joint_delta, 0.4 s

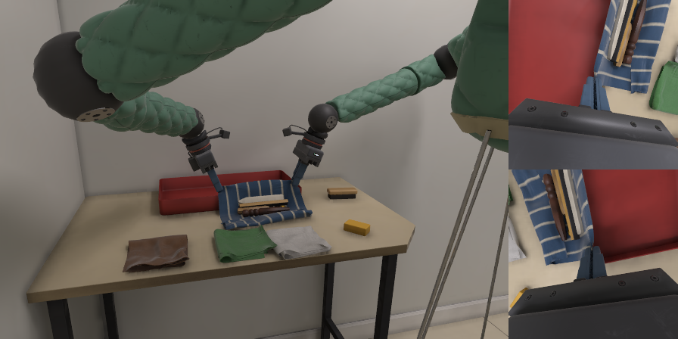R joints 66 44 -100 112 54 -52 15, 664 -80 75, 21 31 -93, 89 -46 4, 3. L joints 62 39 -85 87 89 -67 -72, 779 131 75, -15 -34 -93, -90 44 -1, 2. Torso joints 865. Base. Camera -55 697 417, 73 -62 -28, -65 -76 0

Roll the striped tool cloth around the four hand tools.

R494499501525447475540497 L492523507535486526511498 B500500500
